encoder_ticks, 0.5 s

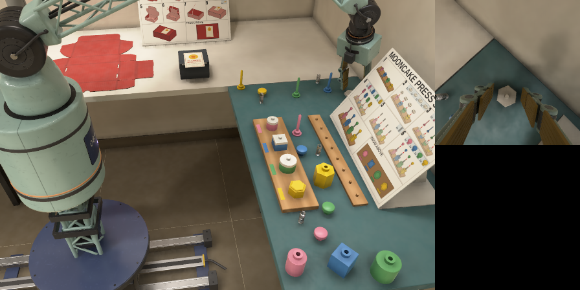R joints -7 64 66 13 37 -39, 1094 170 836, 23 16 -96, 59 -81 0, 64. Torso joints 155. Base. Camera 417 -946 1627, 10 73 -67, 99 -14 0
1973,2776,2796,2198,2467,1600,64,155,0,0,2048

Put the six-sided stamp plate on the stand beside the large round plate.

1973,2781,2798,2199,2459,1601,64,155,0,0,2048
